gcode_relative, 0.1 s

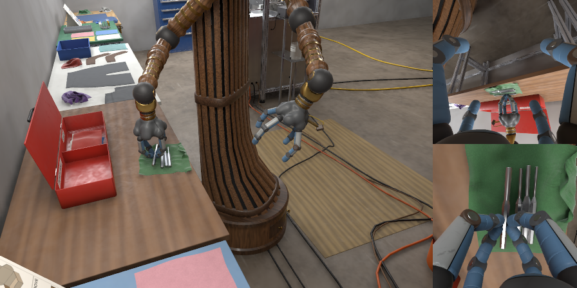R -127 -629 889, -6 8 -100, 98 -16 -7, 9, tips 0 -14 176, 15 3 176, 3 14 176, -14 -5 176. L 331 -480 983, -49 -14 -86, 78 -51 -36, 160, tips 0 89 179, 90 0 179, 0 -90 179, -90 0 179. Base. Camera 654 -1505 1599, -42 75 -51, 88 47 -3

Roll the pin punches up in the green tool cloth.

T1 G91 G1 X5.4 Y5.1 Z0.8 A0.4 B0.2 C1.0 S0.0
T2 G91 G1 X0.3 Y-0.5 Z-0.3 A0.0 B0.0 C0.0 S159.5
